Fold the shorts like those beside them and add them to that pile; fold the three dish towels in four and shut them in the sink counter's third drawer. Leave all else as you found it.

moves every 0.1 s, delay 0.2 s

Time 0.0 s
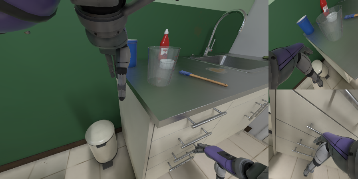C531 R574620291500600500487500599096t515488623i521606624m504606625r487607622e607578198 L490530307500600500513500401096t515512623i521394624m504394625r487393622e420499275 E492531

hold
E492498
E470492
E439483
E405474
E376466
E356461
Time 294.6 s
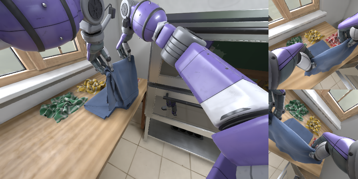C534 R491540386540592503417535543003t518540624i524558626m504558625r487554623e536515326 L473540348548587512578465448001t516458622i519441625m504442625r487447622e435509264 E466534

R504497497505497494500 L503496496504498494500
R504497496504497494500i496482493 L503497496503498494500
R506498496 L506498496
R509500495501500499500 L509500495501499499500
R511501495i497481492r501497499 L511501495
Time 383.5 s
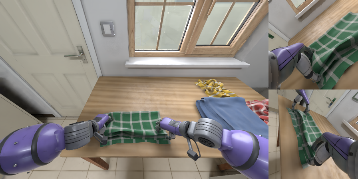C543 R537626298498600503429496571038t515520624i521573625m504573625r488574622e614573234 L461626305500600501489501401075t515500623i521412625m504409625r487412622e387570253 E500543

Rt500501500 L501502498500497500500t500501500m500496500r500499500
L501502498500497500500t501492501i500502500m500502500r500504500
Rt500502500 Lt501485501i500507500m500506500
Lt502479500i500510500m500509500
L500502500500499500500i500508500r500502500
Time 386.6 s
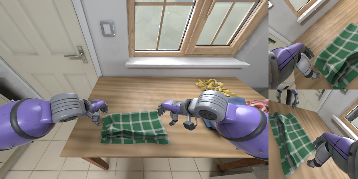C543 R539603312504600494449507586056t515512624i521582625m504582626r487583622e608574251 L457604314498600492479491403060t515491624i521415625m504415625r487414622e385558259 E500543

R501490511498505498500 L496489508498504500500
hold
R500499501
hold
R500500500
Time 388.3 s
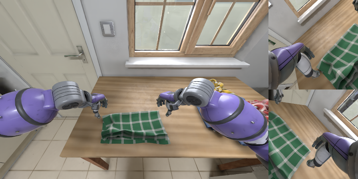C543 R537604322503600493468508594052t515515624i521581625m504582626r487581622e600579259 L456605319498600491484491402052t515486624i521419625m504418625r487418622e387560262 E500543

R494514512502509501500t500506499m500496499 L504514504503491500500r500503500
R494514512502509500500t500501500i500498500m500498500 L504514504502491500500t500496500i500505500m500505500r500505500
R493514512503509500500m500499500r500497500 L504514504502492500500t499500500i500501500m500501500
R493514512503509500500t500505500i500495500m500497500r500495500 L504514504502492500500t500493499i500505499m500502500r500505500
R494514511502509500500t500501500i500498500m500498500r500498500 L504514504502492500500t500499500i500503500r500502500
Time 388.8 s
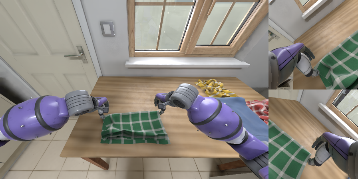C543 R533612329501600496485504599045t515518624i521577625m504578625r487576622e594585261 L459613321500600495501495400043t515482624i521424625m504423625r487425622e391566264 E500543

R495514511502508500500t500503500i500496500m500495500r500497500 L504513503502493500500t500497500i500503500m500504500r500502500e507508504
R496513507502505501500t500508498i500495499m500497499e494505501 L502512502502495500500t500495499i500503500m500502500
R498511502t500501500i500498500m500498500e499502498 L501510501t501484496i500508498m500504499
R500510500t500503500i500498500m500499500e500501497 L500510500t500499500i500501500m499500500
R500511499500500500500t500496501i500501501 L500511500t500505502i500497501m499501501
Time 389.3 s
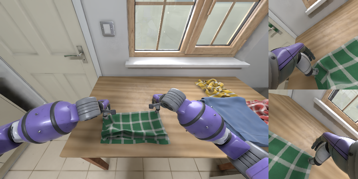C543 R531618332500600499495501600032t515526623i521571625m504573625r488572622e589588261 L460618323500600498510498401030t515473623i521431625m505427625r487427622e394570265 E500543

R500510500 L500511500t499509502
R500510500i500501500 L500510500i500498500m500501500
R500510500 L500510500
R500510500 L500510499
R500506500 L500506499
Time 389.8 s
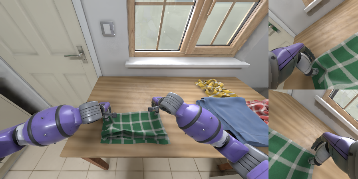C543 R531624332500600499495501600035t515522624i521572625m504572625r488572622e589590260 L460624323500600498510498401035t515478624i521428625m504428625r487427622e395572264 E500543

L500502500
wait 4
L500499500
hold
hold
hold
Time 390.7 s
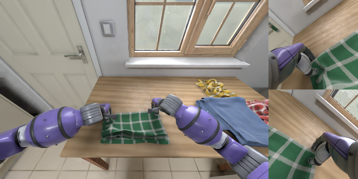C543 R531625332500600499495501600036t515522624i521572625m504572625r488572622e589590259 L460626323500600498510498400035t515479624i521428625m504428625r487427622e395573263 E500543

R500501500 L500501500
R500502500
L501501500
hold
hold
hold
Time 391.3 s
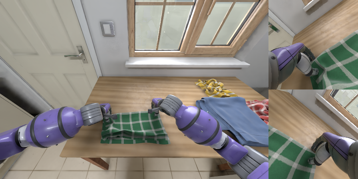C543 R531626332500600499495501600036t515522624i521572625m504572625r488572622e589590259 L460626323500600498510498400035t515479624i521428625m504428625r487427622e395573263 E500543

hold
R500501500 L500501500
R500502500 L500502500
L500502500
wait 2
Lt501500500
Rt500502500i500499500r500496500 Lt501497500i500501500r500504500
Rt500507499i500496499m500499500r500495500 Lt501490498i500505499m500502499r500505500
Rt500503500i500496500m500496500r500498500 Lt502481496i499510498m500505499
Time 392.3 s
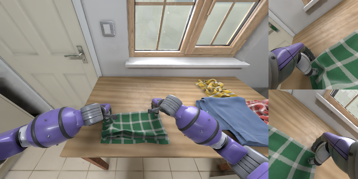C543 R531626332500600499495501600035t515522624i521572625m504572625r488570622e589590259 L460626323500600498510498400034t515477624i521428625m504428625r487429622e395573263 E500543

R500501500501500500500t501508498i500496499m500498499r500497500 L500501500501500500500t503473491i499515496m500508498r500503500
Rt500500501i500500501m500499500r500499500 Lt502477492i499513497m500508498r500503500
Rt500501500i501500500r500497500 Lt501486495i500510498m501507499r500504500
R500501500501500500500t501510498i500494499m500497500r500497500 Lt500493498m501505500r500505500
R500501500t502522493i500486496m500492498r500497500 L500500500501500500500t500495499m500504500r500505500
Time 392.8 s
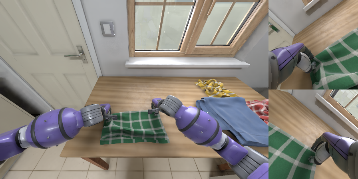C543 R531626332500600500495500600027t515527624i521569625m504570625r488567622e589590259 L460626323500600499510499400001t517455618i520440623m504437623r487435622e395573263 E500543

Rt503526490i499484495m500491497 Lm500504500r500504500
Rt502519492i499488496m500492498r500497500 L500500500t500497500i500506499r500504500
R500500500501500500500t501512495i499491497m500495499r500496500 Lt500496499
Rt501512495i500490497m500496499 Li500507498m500503499r500502500
Rt501513495i500489497m500496499r500497500 L500501500501500500500t500492497i500509497m500505498r500502500
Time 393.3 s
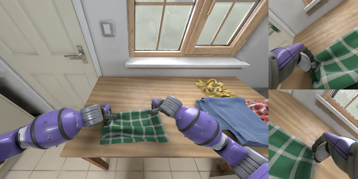C543 R531626332500600501495499600000t517544619i520558623m504561623r488562622e589590258 L460626323500600500510500400001t517455620i521440624m504439624r487441622e395573263 E500543

Rt501514494i500488496m501495499r500497500
R500501500501500500500t501515494i499487496m501494499 Lt501487495i499513496m500506498
Rr500497500 Lt501485493i499514495m500507497
Rt501516493i499486495m500494498 L500500500501500501500t501484493i499515495r500501500
Rt502517492i500485495m500493498r500498500 Lm501507497
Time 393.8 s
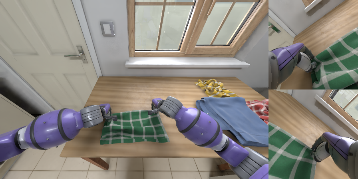C543 R531626332500600502495498600000t517544620i520558624m504559624r488557622e589591258 L460626323500600501510501400000t517455620i521440625m504441624r487443622e395574263 E500543

R501501500501500500500r500498500 Li499516494m501507497r500501500
Rt502518492 L499501500t501483492m501508497r500501500
R500501500i499484494m500493498r500498500 Lr500501500
Rt501519491m500493497 Li499517494
Rm500492497 Lm500508497r500501500
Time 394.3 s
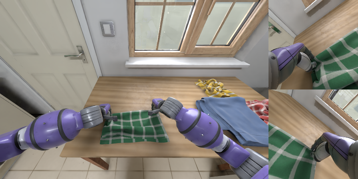C543 R531626332500600503495497600000t517544621i522557625m504558625r488554622e589591257 L460626323500600502510502400000t518455620i521440625m504441625r487445622e395574263 E500543

Rt501520491r500499500
Lm500508496
Ri497484493 Lt501482491i499517493m501508496r500501500
Rt501521490i497483493r500499500
Rm501492496
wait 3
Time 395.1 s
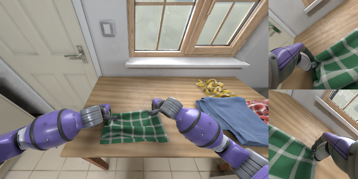C543 R531626332500600503495497600000t516544622i520558625m504557625r488552622e589591257 L460626323500600502510502400000t517455621i520440625m504442625r487446622e395574263 E500543

Rm500492497
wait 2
R500498500 L500498501
R500494500i500482493m501492496r500499500 L500495501
R500491501 L500492501501500500500
R500490500 L499490500
R500486496 L499486498500501500500
R501482493 L499482497500503500500
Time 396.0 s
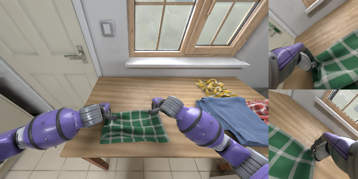C543 R531623332500600503495497600000t517544622i523557626m504558625r488552622e589590258 L460623323500600503510503401000t517455621i520440625m504442625r487446622e394573263 E500543

R501479492 L499479498500504500500
R501479491 L499478498500503500500
R500479491 L500479497500503500500e495487503
R500479491 L499479497500504500500
R500479491 L499479497499504500500
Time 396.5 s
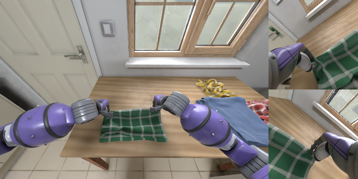C543 R532612328500600503495497600000t517544622i524557626m504558625r488552622e591588259 L460612321500600503504503400000t517455621i520440625m504442625r487446622e392568263 E500543

R501478491 L499478497499503500500
R501476493 L499476498500503500500
R501474494e502491512 L500474498
R500472494500499500500 L500472498500502500500
R500471494 L500471498
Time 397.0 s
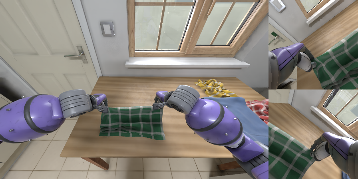C543 R532600324500600503495497600000t517544622i524557626m504558625r488552622e592585263 L459600320500600503498503400000t517455621i520440625m504442625r487446622e389562265 E500543

R500471494500499500500 L499471498500502500500
R500472495 L499472498500502500500
R500472495500499500500e502483515 L499472498499502500500e499485506
R500472494500498500500e506476516 L500472498499502500500e499485507
R501472494e507474516 L500472498500502500500
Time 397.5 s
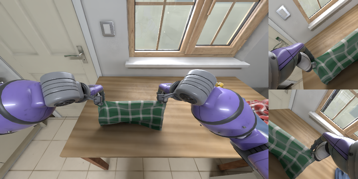C543 R532585321500600504493496600000t517544622i524557626m504557625r488552622e592579270 L459585319500600502495502400000t517455621i520440625m504442625r487446622e389556267 E500543

R501474494e506476514 L500474497
R500483497e503484509 L500483498500501500500
hold
hold
hold
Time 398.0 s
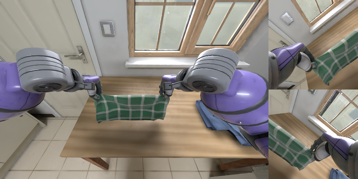C543 R532574319500600504492496600000t517544622i524557626m504557625r488552622e595569275 L459575318500600502492502400000t517455621i520440625m504442625r487446622e389551270 E500543

hold
hold
hold
hold
hold
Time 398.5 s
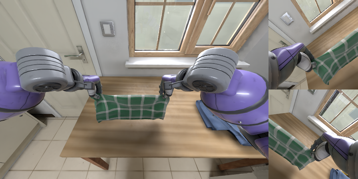C543 R532575319500600504492496600000t517544622i524557626m504557625r488552622e594569275 L459575318500600502492502400000t517455621i520440625m504442625r487446622e389551270 E500543

hold
hold
hold
hold
hold
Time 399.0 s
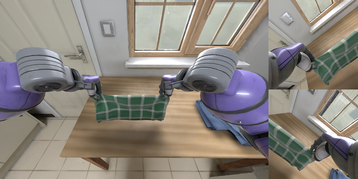C543 R532575319500600504492496600000t517544622i524557626m504557625r488552622e594569275 L459575318500600502492502400000t517455621i520440625m504442625r487446622e389551270 E500543

hold
hold
hold
hold
hold
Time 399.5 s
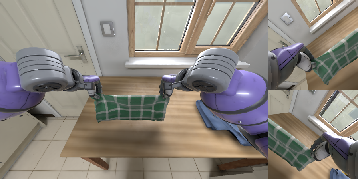C543 R532575319500600504492496600000t517544622i524557626m504557625r488552622e594569275 L459575318500600502492502400000t517455621i520440625m504442625r487446622e389551270 E500543

hold
hold
hold
hold
B497501500
B488505500
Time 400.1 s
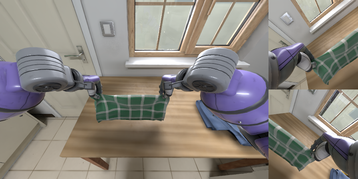C543 R532575319500600504492496600000t517544622i524557626m504557625r488552622e594569275 L459575318500600502492502400000t517455621i520440625m504442625r487446622e389551270 E500543

B475510500
B463515501
B452519501
B446522501
B443523501
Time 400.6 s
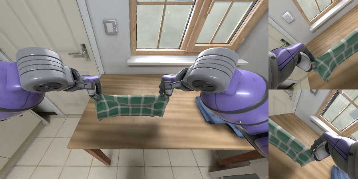C543 R532575319500600504492496600000t517544622i524557626m504557625r488552622e596569278 L459575318500600502492502400000t517455621i520440625m504442625r487446622e390551272 E500543

B441524501
B445522501
B451520501
B460516501
B471512500
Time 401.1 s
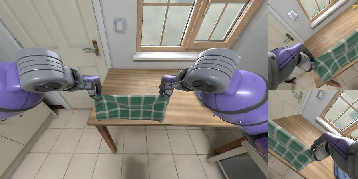C543 R532574319500600504492496600000t517544622i524557626m504557625r488552622e595569276 L459574318500600503492503400000t517455621i520440625m504442625r487446622e389551270 E500543

B484507500
hold
hold
hold
hold
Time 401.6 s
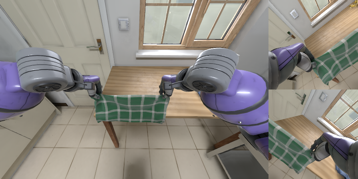C543 R532575318500600504492496600000t517544622i524557626m504557625r488552622e594569275 L459575318500600502492502400000t517455621i520440625m504442625r487446622e388551269 E500543

hold
hold
hold
hold
hold
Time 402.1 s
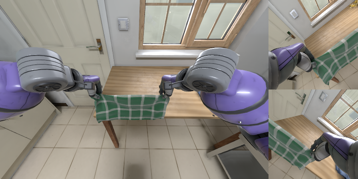C543 R532575319500600504492496600000t517544622i524557626m504557625r488552622e594569275 L459575318500600502492502400000t517455621i520440625m504442625r487446622e389551270 E500543

hold
hold
hold
hold
hold
